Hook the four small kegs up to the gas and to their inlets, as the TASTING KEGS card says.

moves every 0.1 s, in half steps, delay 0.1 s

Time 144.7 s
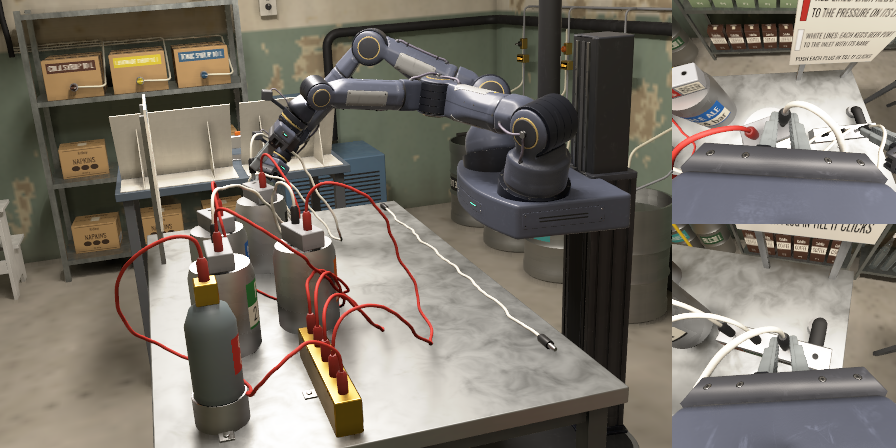C518 R431640736442571460444500583015e521544751 L443604678429570495493500600015e558573706

R502506497 L504506497
R504508497 L502508497
R503508499 L502508497e497496498
R503508499 L503508499e501486498
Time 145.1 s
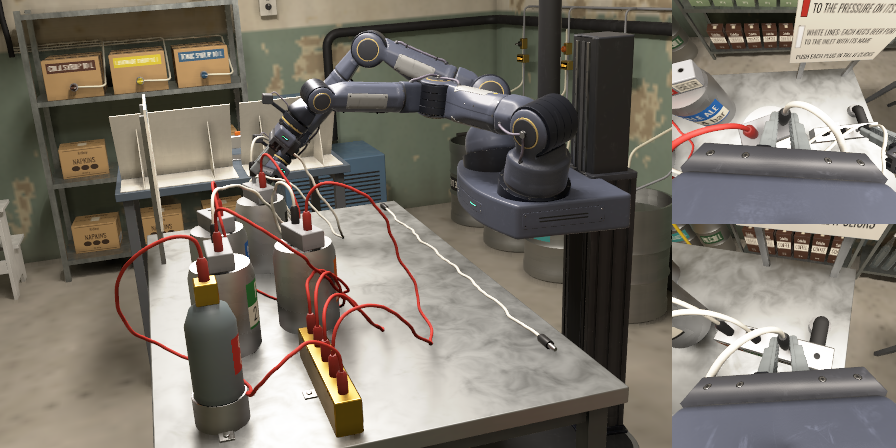C518 R431642736442571460444500583015e521545752 L443606678429570495493500600015e558574707

R503508499 L503508499e501486498
R503508499500502500500 L501508498e495500497
R501506498 L501506498e497502498
hold
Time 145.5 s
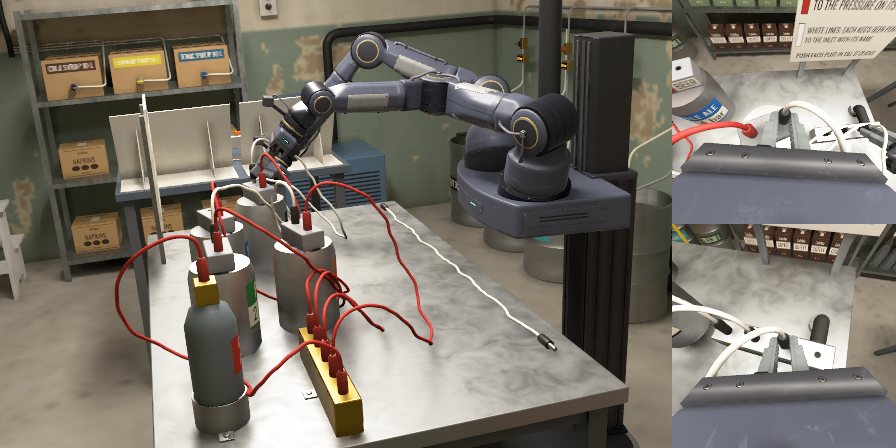C518 R431644736441570460444500583015e520546752 L443608678429570495493500600015e559572707

hold
hold
R501500498 L502502497
R503506499 L502508497
R503514499 L502514497501500498500
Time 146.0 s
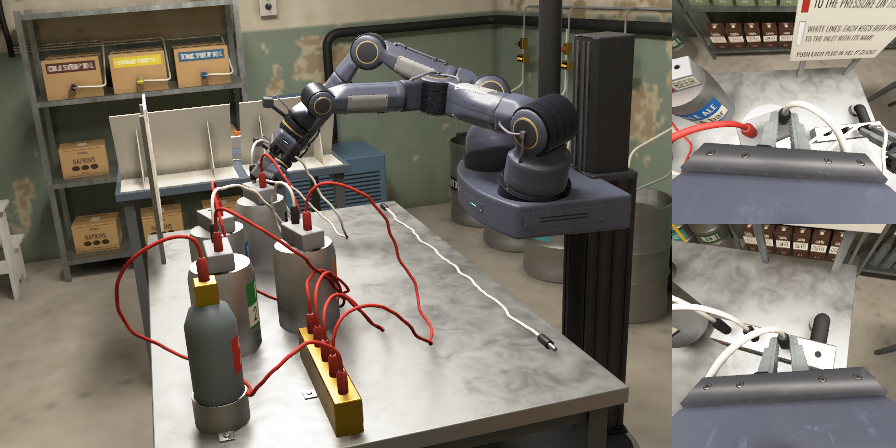C518 R431644736441571460444500583015e520547752 L443608678429570495493500600015e559572707

R503520499501500498500 L501520498
R503524499 L501526498
R503530499502500497500 L501530498500500496500
R503528499 L501530498e493504496
